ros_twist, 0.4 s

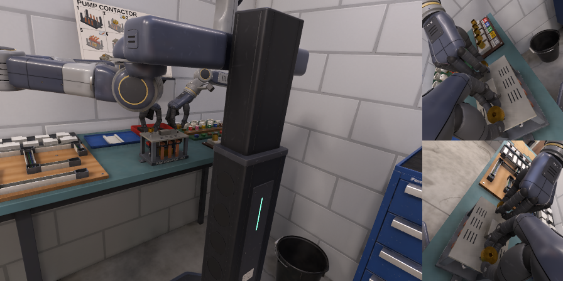R 333 -67 132, 0 0 -100, 6 100 0, 20, tips 15 29 124, 24 63 125, 6 63 125, -10 42 56, -22 42 51. L 332 58 132, 0 0 -100, -8 100 0, 19, tips 15 -29 124, 24 -63 126, 6 -63 125, -10 -43 56, -22 -42 51. Base. Camera -472 450 390, 71 -63 -31, -63 -77 9

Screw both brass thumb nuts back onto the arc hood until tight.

right_twist: {linear: {x: -0.003, y: 0.001, z: -0.014}, angular: {x: -0.02, y: 0.00, z: -0.02}}
right_gripper: {position: 0.005}
right_thumb: {thumb_x: 0.000, thumb_y: 0.000, thumb_z: 0.000}
right_index: {index_x: 0.000, index_y: 0.000, index_z: 0.000}
right_middle: {middle_x: 0.000, middle_y: 0.000, middle_z: 0.000}
right_ring: {ring_x: 0.000, ring_y: 0.000, ring_z: 0.000}
right_little: {little_x: 0.000, little_y: 0.000, little_z: 0.000}
left_twist: {linear: {x: 0.000, y: -0.001, z: -0.019}, angular: {x: 0.00, y: 0.00, z: 0.02}}
left_gripper: {position: 0.004}
left_thumb: {thumb_x: -0.003, thumb_y: 0.000, thumb_z: 0.002}
left_index: {index_x: 0.000, index_y: 0.000, index_z: 0.000}
left_middle: {middle_x: 0.000, middle_y: 0.000, middle_z: 0.000}
left_ring: {ring_x: 0.000, ring_y: 0.000, ring_z: 0.000}
left_little: {little_x: 0.000, little_y: 0.000, little_z: 0.000}
cmd_vel: {linear: {x: 0.000, y: 0.000}, angular: {z: 0.000}}
